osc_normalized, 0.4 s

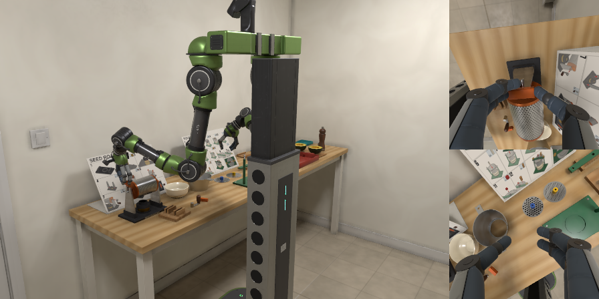R 400 -317 1048, 40 -12 -91, -49 -87 -11, 41, tips 0 -30 145, 12 29 147, -12 29 147. L 496 344 997, -3 -8 -100, 98 -21 -1, 29, tips 0 24 144, 12 -14 144, -12 -31 147. Base. Camera -905 1316 1560, 61 -75 -24, -78 -63 0

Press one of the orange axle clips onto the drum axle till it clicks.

[0.000, 0.000, 0.000, 0.000, 0.000, 0.000, 0.34, 0.000, 0.000, 0.000, 0.000, 0.000, 0.000, 0.000, 0.000, 0.000, -0.003, -0.001, -0.011, 0.000, 0.000, 0.000, 0.78, 0.000, 0.000, 0.000, 0.000, 0.000, 0.000, 0.000, 0.000, 0.000, 0.000, 0.000, 0.000]
